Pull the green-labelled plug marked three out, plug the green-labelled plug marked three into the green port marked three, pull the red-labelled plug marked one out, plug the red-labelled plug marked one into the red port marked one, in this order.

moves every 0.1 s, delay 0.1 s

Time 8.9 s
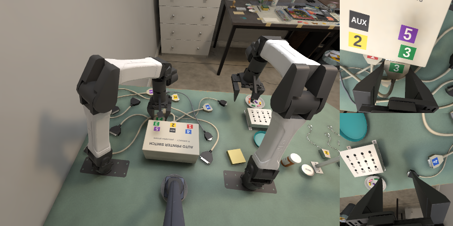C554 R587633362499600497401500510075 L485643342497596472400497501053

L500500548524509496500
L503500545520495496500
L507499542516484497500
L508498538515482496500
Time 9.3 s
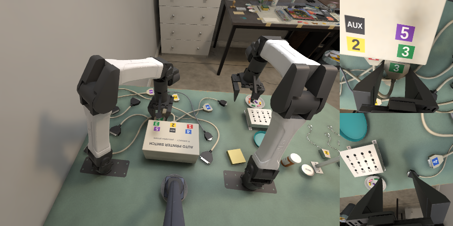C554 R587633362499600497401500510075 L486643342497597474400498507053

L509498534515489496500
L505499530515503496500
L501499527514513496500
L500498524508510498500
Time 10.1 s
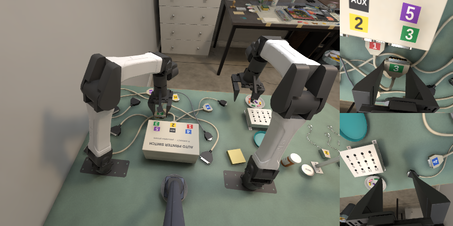C554 R587633362499600497401500510075 L485642348497596474400497503053

L500501501500500501490
L500501501500500501490
L499501502501500500490
L499507503503501500500
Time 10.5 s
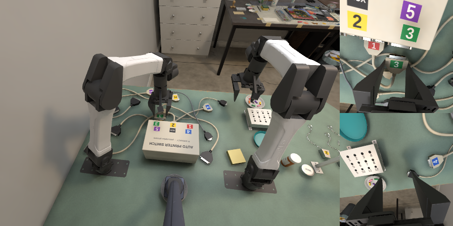C554 R587633362499600497401500510075 L485642348496596474400497504053

L498514504507503500500
L496517504508504500500
L497516503508503500500
L498512500506502499500
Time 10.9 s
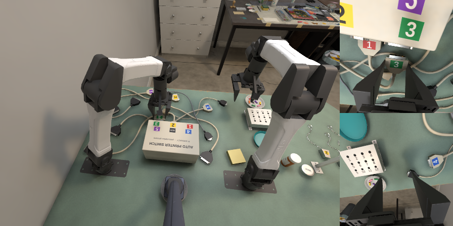C554 R587633362499600497401500510075 L484647349495598480400496507053

L499507496
L500503496502500500500
hold
hold
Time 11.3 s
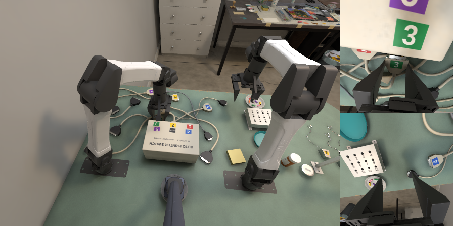C554 R587633362499600497401500510075 L484651348495599485400496508053

hold
hold
L502499495501500499500
L503498490501501498500
L503499489
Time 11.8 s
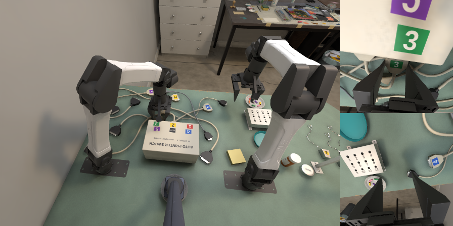C554 R587633362499600497401500510075 L484651346495599485400496508053

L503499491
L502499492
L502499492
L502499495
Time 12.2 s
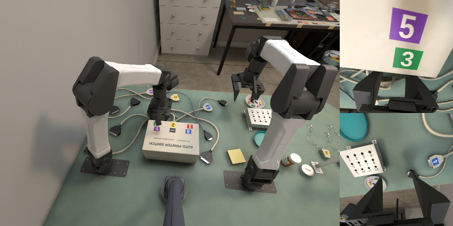C554 R587633362499600497401500510075 L484651343495599485400496508053

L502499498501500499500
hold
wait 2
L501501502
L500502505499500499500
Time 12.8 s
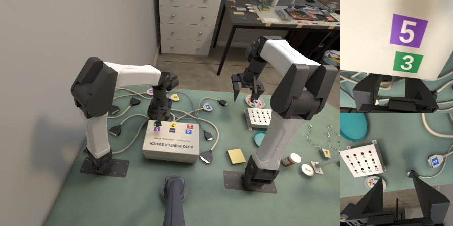C554 R587633362499600497401500510075 L484651343495599486400496508053

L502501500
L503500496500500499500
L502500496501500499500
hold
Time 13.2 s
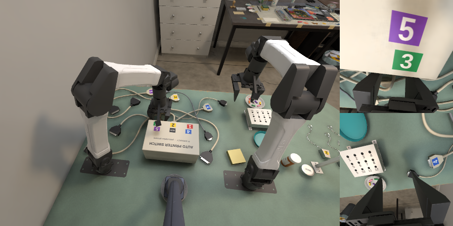C554 R587633362499600497401500510075 L484651343495599486400496508053

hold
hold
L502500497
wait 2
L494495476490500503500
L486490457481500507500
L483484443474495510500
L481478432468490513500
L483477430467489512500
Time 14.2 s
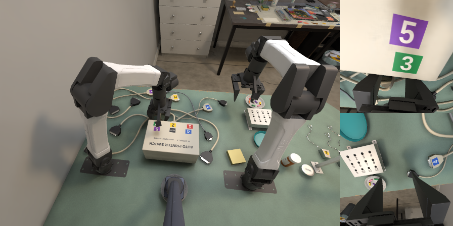C554 R587633362499600497401500510075 L483651341493599484400494505053

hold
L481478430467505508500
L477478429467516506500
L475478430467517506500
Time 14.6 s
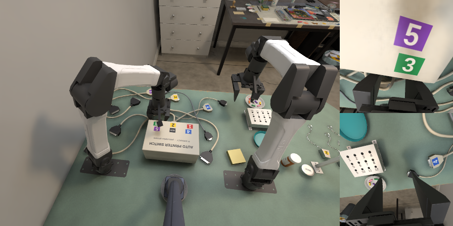C554 R587633362499600497401500510075 L482651341493598484400493504053

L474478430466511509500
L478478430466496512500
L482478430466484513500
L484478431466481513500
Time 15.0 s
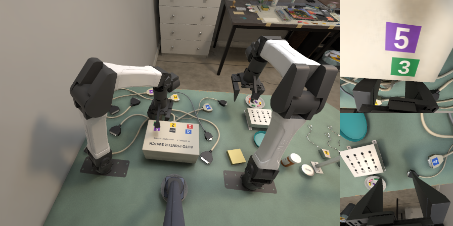C554 R587633362499600497401500510075 L483651341492599486401494514053

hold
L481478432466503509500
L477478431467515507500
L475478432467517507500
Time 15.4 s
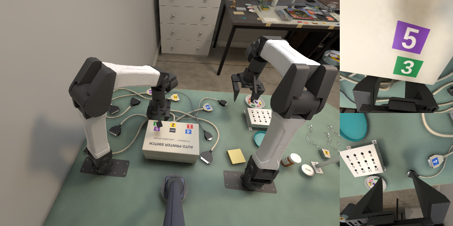C554 R587633362499600497401500510075 L482651341493598484400493504053

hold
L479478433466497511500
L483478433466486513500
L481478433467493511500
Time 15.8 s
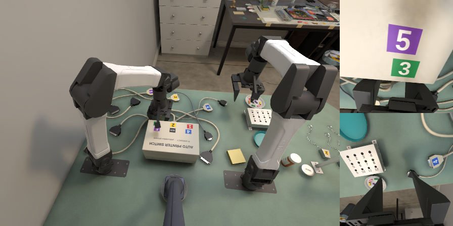C554 R587633362499600497401500510075 L482651340492599485401494511053

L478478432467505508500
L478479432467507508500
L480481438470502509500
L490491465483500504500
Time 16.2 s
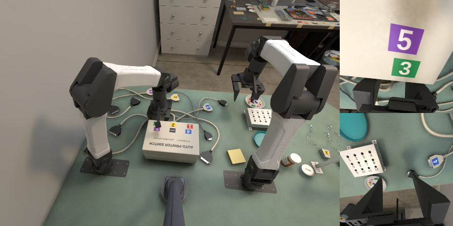C554 R587633362499600497401500510075 L482651340493599485401494509053

L500500495498499499500
L503502509504499498500
L504502518508500497500
L504502517508500498500
hold
L503501517
hold
L503502516
L502501508504500499500
R498500500500500500491 L501501499500501499513
R488501498 L500501498499500500500
R475503495499500500500 L500499501
R460505491 L500491503
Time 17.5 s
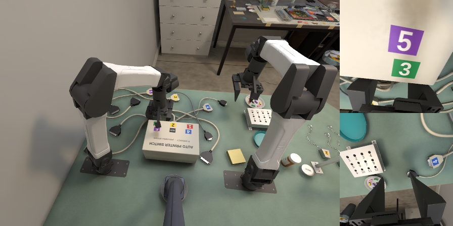C554 R585633362499600497401499510066 L484651341495599485400496508066

R450505489499500500500 L501480503
R445504488 L501467507501499499500
R443504488499501500500 L500458511501498498500
R440504487 L490461516502498498500
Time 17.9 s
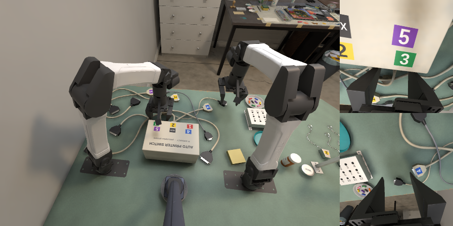C554 R564635358499600495400500510066 L484642343495599485400496507066

R439504486499500500500 L478471520502499498500
R438506485498500500500 L465484526502500499500
R439508486 L457493530503501499500
R439508486498500500500 L453497531504501499500
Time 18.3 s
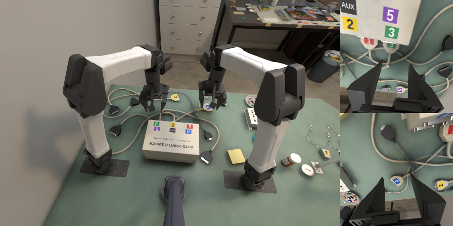C554 R543637353499600494400500510066 L476634350497599487400498505066

R439507485498500500500 L452496531504502498500
R440505486498500500500 L453496531504502499500
R443504486 L454496531505502499500
R454503488498500500500 L455498532505502499500
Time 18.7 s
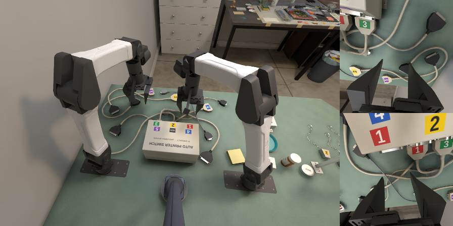C554 R516639347499600491400500510066 L456633364499600492400499507066

R467503490 L456502532504502499500
R482502493 L465502526
R492502497 L475502519502501499500
L486500511
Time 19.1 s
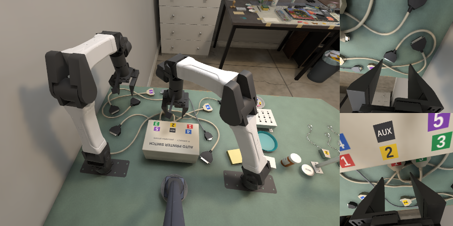C554 R505640344499600491400500510066 L441633375500600497400500509066

hold
hold
hold
R501508494494501500500
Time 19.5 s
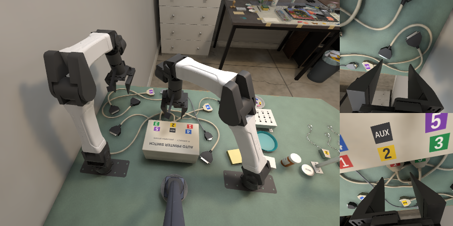C554 R505640344499600491400499510066 L439632376500600498400501509066

R502516490489501500500
R502521488487501501500
R501522491488501502500 L499501501
R500522492490501502500
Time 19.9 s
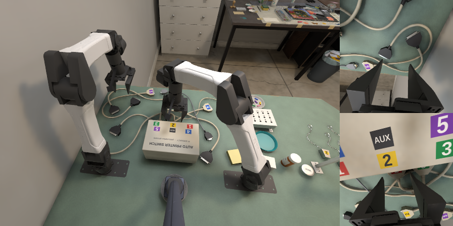C554 R505646341497598478401499511066 L439632376500600498400501509066

R499522494493500501500
R500520496495500500500
R501517498497500500500
R501512498498500501500
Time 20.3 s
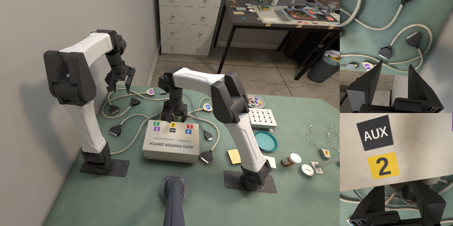C554 R505653339496595470401499511066 L439632376500600498400501509066

hold
R500503500499500500500
R500502500499500500460
R500502501499500500460
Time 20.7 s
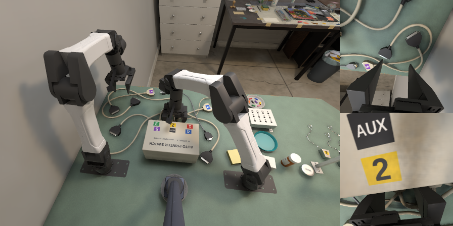C554 R505655338496595469401499511066 L439632376500600498400501509066

R500502501500500500460
R503501501500500499490
R503501500499500499490
R503502501499500499490
hold
hold
R503501500
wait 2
R506502528513497501500
R508502551523494503500
R509502554525492503500
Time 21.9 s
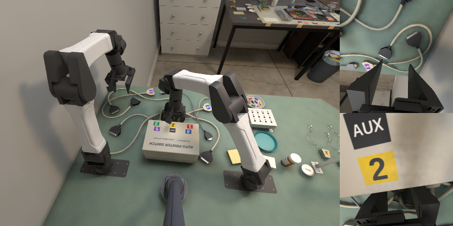C554 R504655339494595470401497511053 L439632376500600498400501509066

R509501553
R506500554522504502500
R502498556520514501500
R501498557519516502500
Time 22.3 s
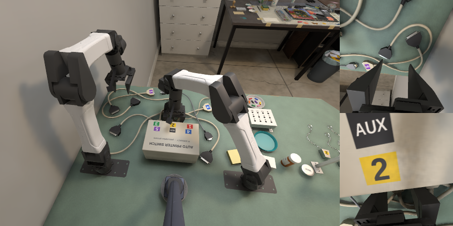C554 R504655340494596471401497510053 L439632376500600498400501509066

R500498556
R502499551522500503500
R505500547523489503500
R506500543522487503500
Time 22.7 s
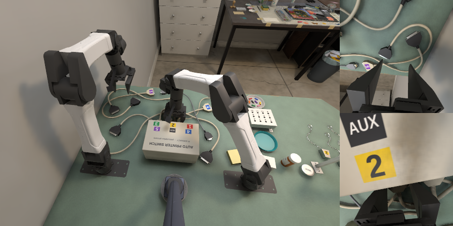C554 R504655340494595470401497512053 L439632376500600498400501509066

R506500539519492502500
R504500536514503501500
R501499534511511500500
R502498529506508500500
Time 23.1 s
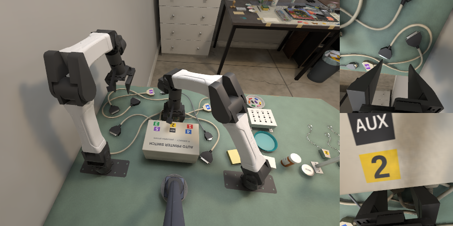C554 R504655340495596471400497508053 L439632376500600498400501509066

R502497525502500500500
R502496524504498500500
hold
hold
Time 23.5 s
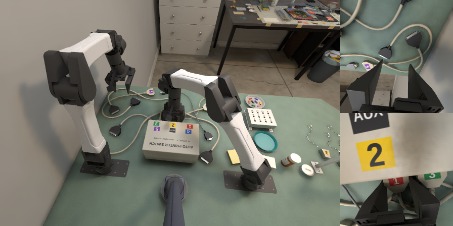C554 R504655340497593463400499507053 L439632376500600498400501509066

R502498544521511502500
R501499559530517503500
R501499558528517503500
R501499535516510501500
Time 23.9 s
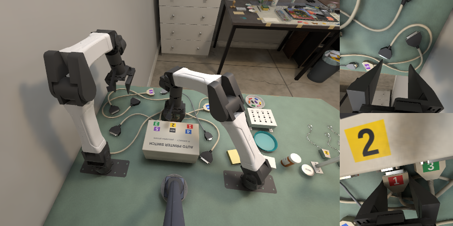C554 R504655347492597476401496515053 L439632376500600498400501509066

R504502517510496499500
R508503512510484499500
R507503510509484499500
R504500509507493500500
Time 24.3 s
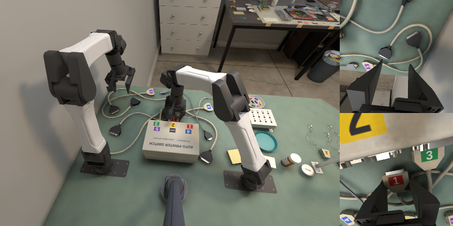C554 R505655349493598483401494509053 L439632376500600498400501509066

R498498508503507500500
R494497506499516500500
R496496501494511499500
R500496498491500498500
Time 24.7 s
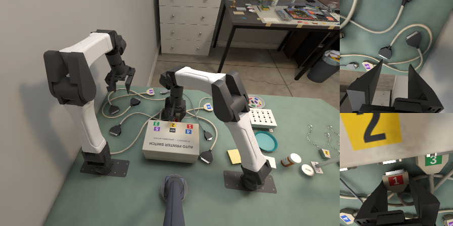C554 R505655347493598481401495511053 L439632376500600498400501509066

R502498500493497498500
hold
hold
hold
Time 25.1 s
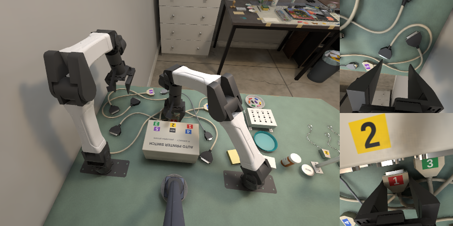C554 R505654344496595470400499510053 L439632376500600498400501509066

R512500505
R524499504502501501500
R534498501
R538497498501501501500
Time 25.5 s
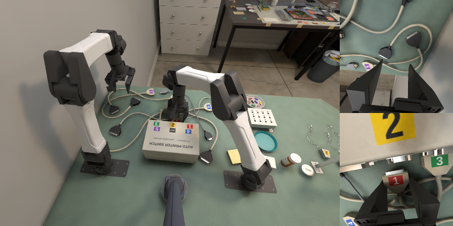C554 R510655345496595470401499510053 L439632376500600498400501509066

R533497495
R525499494499500500500
R513500490
R505501488499500500500
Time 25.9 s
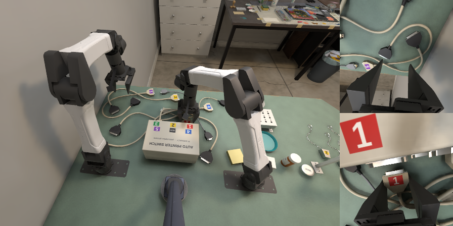C554 R522655341495595469401498510053 L439632376500600498400501510066

R501499492
hold
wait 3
R499498498
R499498497502500500500
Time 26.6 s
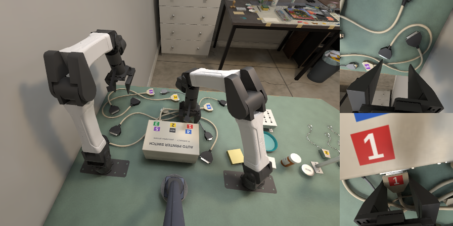C554 R522655340495595468401498511053 L439632376500600498400501509066

hold
hold
hold
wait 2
R499497496500500500500
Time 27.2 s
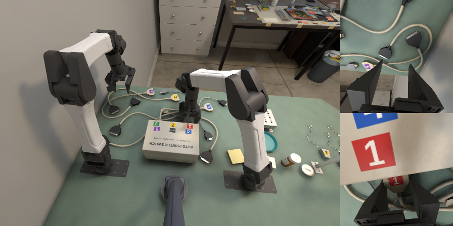C554 R522655339495595469401498510053 L439632376500600498400501509066

R498496493
R498496494
hold
R499497496499500500500
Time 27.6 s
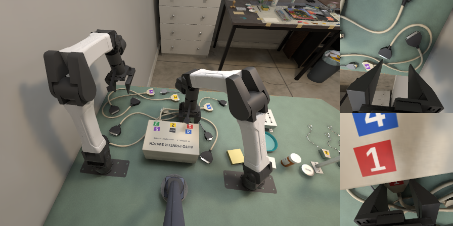C554 R522655338495595469401498511053 L439632376500600498400501509066

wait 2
R500492476491500499500
R502487458482499497500
R506482444476495496500
R509477433471491495500
R510476431470489495500
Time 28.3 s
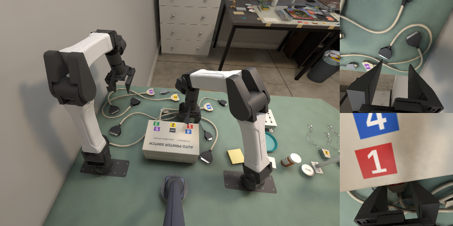C554 R522655336495595468400498508053 L439632376500600498400501509066

R511476432
R507475434469503492500
R502474435466514489500
R499474436465516489500
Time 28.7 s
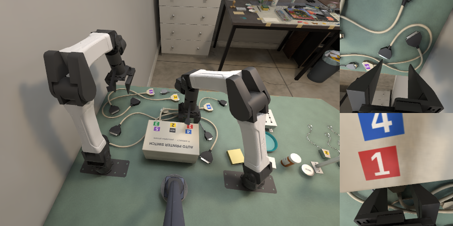C554 R522655336495595469400497507053 L439632376500600498400501509066

hold
R503475436470498495500
R508476435472487497500
R511477434472485497500
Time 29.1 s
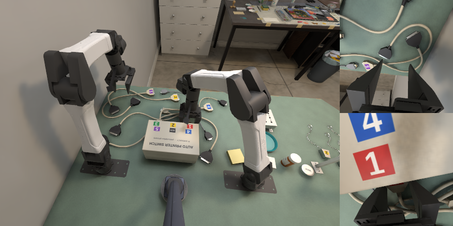C554 R522655336495594467401499513053 L439632376500600498400501509066

hold
R507476436467505491500
R502474437465516489500
R500474438465518490500
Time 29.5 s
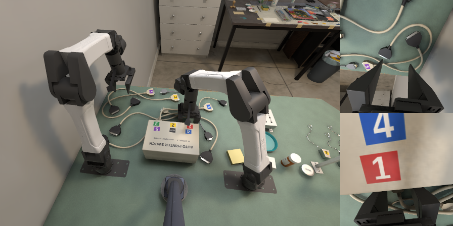C554 R522655336496595469400498506053 L439632376500600498400501509066

R500474439
R505475438470497494500
R510476437472487496500
R508475438471494494500
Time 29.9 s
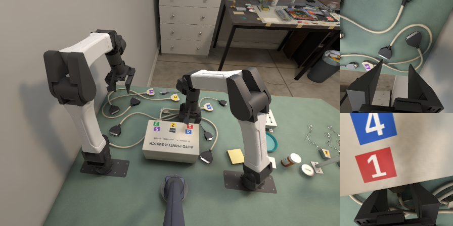C554 R522655335495594467401498510053 L439632376500600498400501509066

R505474439469506491500
R504474439469507492500
R504477444472504493500
R502489469485502497500
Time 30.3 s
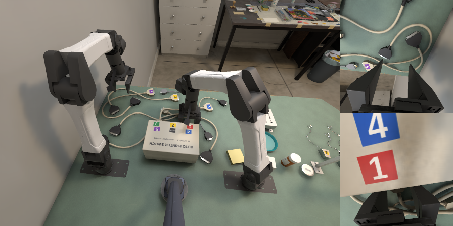C554 R522655337494595469401498511053 L439632376500600498400501509066

R500500496498500500500
R500502509504500501500
R501502516507500501500
R500501515507500501500
hold
hold
R500501505503499500500
R499500498500499500519
R500501499500499500500
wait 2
